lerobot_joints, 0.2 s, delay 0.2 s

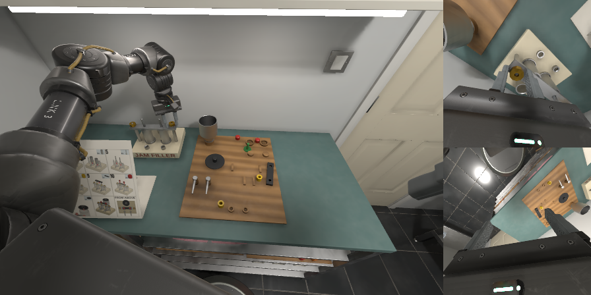R joints 151 41 -79 138 -69 59 -138, 266 -183 488, 11 16 -98, 20 96 18, 110. L joints 100 38 -116 56 -79 18 154, 617 468 158, -1 0 -100, -73 69 1, 35. Torso joints 808. Base. Head 21 46. Camera 125 29 645, 64 25 -72, 36 -93 0
{"right_j1.pos": 151.4, "right_j2.pos": 41.0, "right_j3.pos": -78.9, "right_j4.pos": 138.2, "right_j5.pos": -68.6, "right_j6.pos": 59.0, "right_j7.pos": -138.2, "right_grip.pos": 100, "left_j1.pos": 100.4, "left_j2.pos": 38.1, "left_j3.pos": -116.1, "left_j4.pos": 55.9, "left_j5.pos": -78.6, "left_j6.pos": 17.6, "left_j7.pos": 154.1, "left_grip.pos": 32, "t1.pos": 808.1, "forward.pos": 0.0, "left.pos": 0.0, "turn_left.pos": 0.0, "pan.pos": 21.2, "tilt.pos": 46.3}

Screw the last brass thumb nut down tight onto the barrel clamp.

{"right_j1.pos": 151.3, "right_j2.pos": 41.0, "right_j3.pos": -78.9, "right_j4.pos": 138.2, "right_j5.pos": -68.6, "right_j6.pos": 59.0, "right_j7.pos": -138.2, "right_grip.pos": 100, "left_j1.pos": 100.3, "left_j2.pos": 38.0, "left_j3.pos": -116.1, "left_j4.pos": 55.8, "left_j5.pos": -78.6, "left_j6.pos": 17.6, "left_j7.pos": 154.2, "left_grip.pos": 15, "t1.pos": 808.1, "forward.pos": 0.0, "left.pos": 0.0, "turn_left.pos": 0.0, "pan.pos": 21.1, "tilt.pos": 46.3}
